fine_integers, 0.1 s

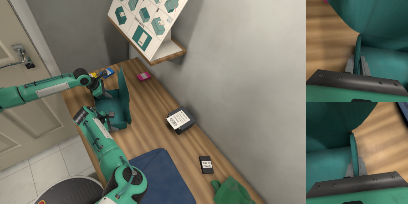R 491 144 24, 53 -22 -82, -37 -93 2, 9. L 580 346 35, 52 -23 -82, -41 -91 0, 16. Base. Camera 330 -204 803, 46 37 -81, 76 -64 13
49144,14360,2358,28315,-5353,8822,913,58041,34628,3512,28207,-6099,8821,1642,0,0,0

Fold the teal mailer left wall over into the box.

49210,14247,1579,28167,-5166,9226,0,58227,34731,3286,28419,-6093,8823,842,1,-10,1
